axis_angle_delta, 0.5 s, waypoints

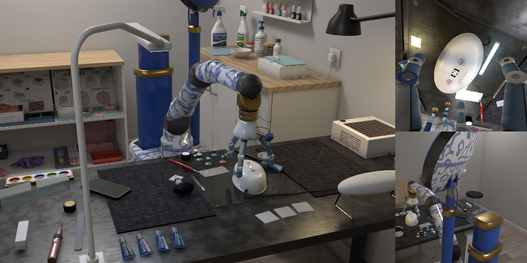R 609 -25 826, 0 1 -100, -35 -94 -1, 142, tips 0 -82 147, 70 41 147, -70 41 147. Base. Camera 1664 -792 1418, -82 46 -35, 49 87 0

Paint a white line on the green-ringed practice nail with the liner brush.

position: -7.7 -5.2 2.0; rotation: 0.00 -0.02 1.00 16.6; gripper: 10.9; thumb: 0.0 1.7 0.0; index: -2.0 -1.1 0.0; middle: 1.8 -1.0 0.0
base: 0.0 0.0 0.0
